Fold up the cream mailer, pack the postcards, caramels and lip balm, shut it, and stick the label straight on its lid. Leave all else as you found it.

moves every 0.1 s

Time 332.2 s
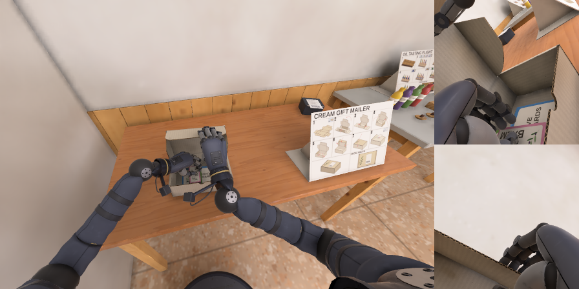C544 R485588350465530589496405531030t515524624i520569625m504569625r487572623l472569610e576624279 L475632346530592525428539442016t515468623i521437626m504436626r488436622l472434609e404620257 E492544

R500475494482500497500i501515500m500515500l500516499 L493483482498500502500
R499473499482500497500t500493500m500508500r500507499l500505500 L490478481498500502500t500522499
R499472502482500497500i500500501l500501500 L484474481498499503500t500484501
R499472505482500497500 L477477480496499505500t500472500
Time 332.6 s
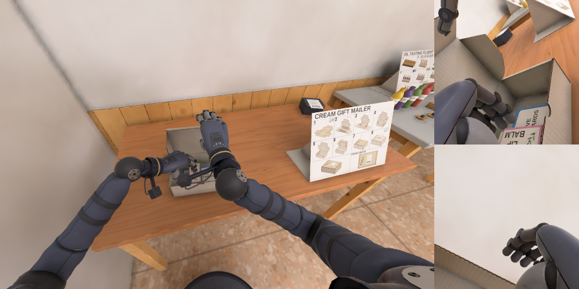C544 R486577348467554577492417555059t515510624i521584625m504583625r488583621l473585609e568620289 L471622338526594522427535441047t515498625i521437626m504436626r488436622l472434609e399617254 E492544

R498474509482499497500l500501500e474474538 L469481480494499506500t500472499
R497478514482499497500e482465541 L464485482494499506500
R496483521482500497500e490459540 L462489488495499506500t500493499
R496486527483500497500e493457535 L462492497495500506500
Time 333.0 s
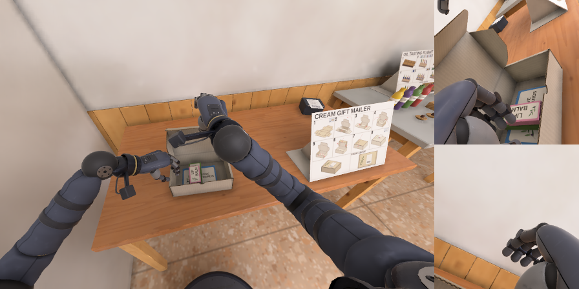C544 R484568354470575559488436576059t515510624i521583625m504584625r488584621l473586609e559605306 L456616330517597515426523437020t515471624i521437626m504436626r488436622l472434609e388609250 E492544

R496489533483500497500e495459529 L464495508496500504500
R496493532484500498500e496465522 L465498519498500502500
R498496518e500479512 L465502528499501501500
R500499505498500500500 L466504533499502501500
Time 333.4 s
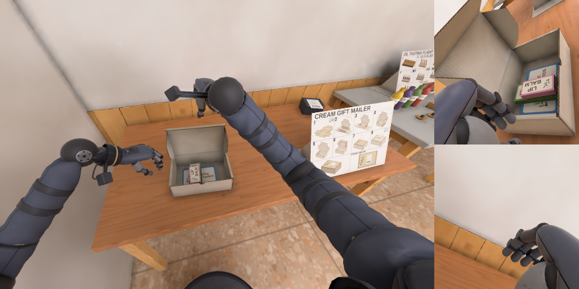C544 R483565365473586542486453587059t515510624i521583625m504584625r488584621l473586609e558591316 L440615337514598511425518437019t515470624i521437626m504436626r488436622l472434609e383603252 E492544

L467503535
L471503530500501500500
L484502517
L495501505
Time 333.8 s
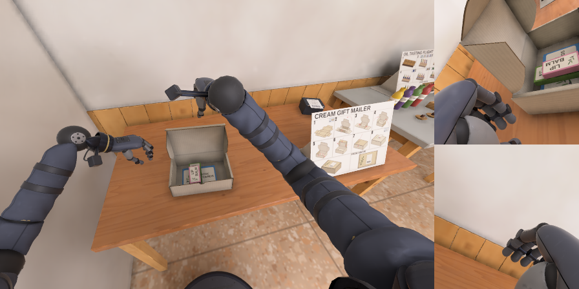C544 R483565365473587542486453587059t515510624i521583625m504584625r488584621l473586609e558591316 L428616349514598510423518438019t515470624i521437626m504436626r488436622l472434609e384600259 E492544

hold
hold
hold
hold
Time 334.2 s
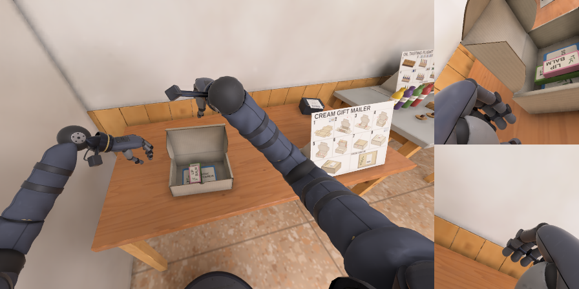C544 R483565365473586542486453587059t515510624i521583625m504584625r488584621l473586609e558591316 L428616349514598511423517438019t515470624i521437626m504436626r488436622l472434609e384600259 E492544

R500500499 L501500499
R500499497 L502499498
L502499498
hold
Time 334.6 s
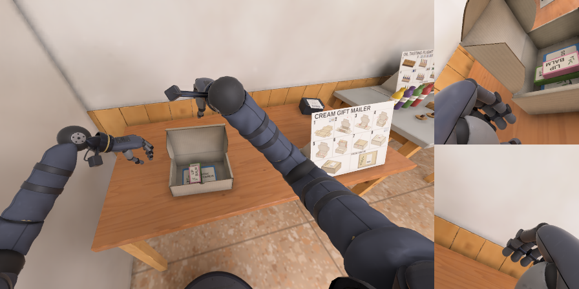C544 R483565364473586542486453587059t515510624i521583625m504584625r488584621l473586609e558591316 L428615348514598511423517438019t515470624i521437626m504436626r488436622l472434609e384600259 E492544

hold
R500501501499500500500
R499506508492500499500e501492504
R498512516486500498500e501483508
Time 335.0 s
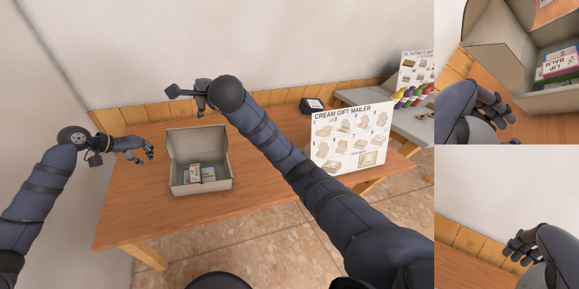C544 R482566366473589538486458589059t515510624i521583625m504584625r488584621l473586609e558589317 L428615348514598511423517438019t515470624i521437626m504436626r488436622l472434609e384600259 E492544

R498515520483500497500e501478510
R498515519483500497500e500478509
R499515513486500498500e498486505
R499516506489500499500e501492503
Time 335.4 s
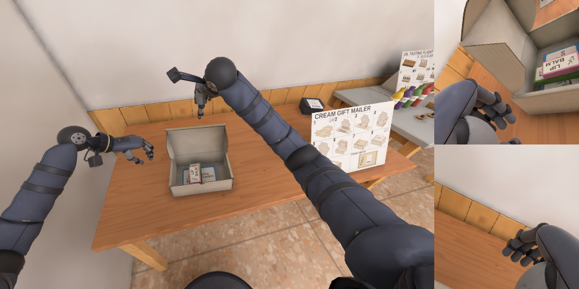C544 R482574372477596515485481597059t515510624i521583625m504584625r488584621l473586609e557581320 L428616348514598511423517438019t515470624i521437626m504436626r488436622l472434609e384600259 E492544

R500518499491500499500e506494502
R502517495494500499500
R502514490496500500500
R502511486
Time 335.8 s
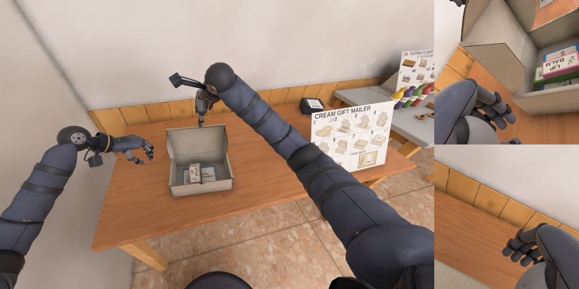C544 R482581370478597505484492598059t515510624i521583625m504584625r488584621l473586609e559581320 L428615348514598511423517438019t515470624i521437626m504436626r488436622l472434609e384600259 E492544

R502509484
R502511484
R502512485501500500500
R503514485
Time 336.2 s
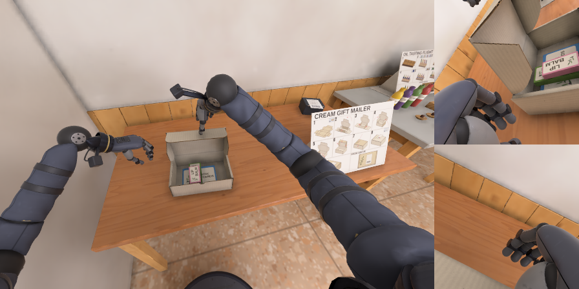C544 R483585363478597505485491598058t515511624i521583625m504584625r488584621l473586609e562586318 L428615348514598511423517438019t515470624i521437626m504436626r488436622l472434609e384600259 E492544

R502515486501500500500
R502516487
R501516489501500500500
R501515492
